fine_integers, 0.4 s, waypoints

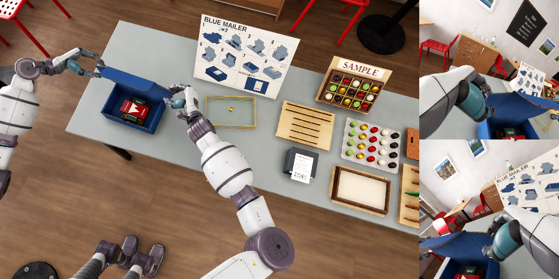R 799 -54 972, 12 85 -51, 99 -15 -1, 24, tips 22 36 153, 29 81 155, 6 80 155. L 822 272 969, 2 -87 -50, -100 -3 0, 23, tips 22 -36 153, 30 -79 154, 6 -80 154. Base. Camera 375 -328 1936, 29 6 -96, 29 -96 2
79909,-5399,97226,-17278,-14756,-9794,2438,2184,3574,15343,2941,8058,15467,619,8047,15461,82212,27227,96912,16128,-15625,9269,2288,2164,-3635,15319,2998,-7944,15382,595,-7983,15379,0,0,0

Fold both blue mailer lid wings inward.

79818,-5433,97289,-17181,-14850,-9820,2143,2184,3874,15343,2940,7757,15467,619,7797,15461,82212,27227,97112,16191,-15570,9343,2105,2157,-3888,15344,2995,-7798,15452,600,-7758,15444,0,56,3
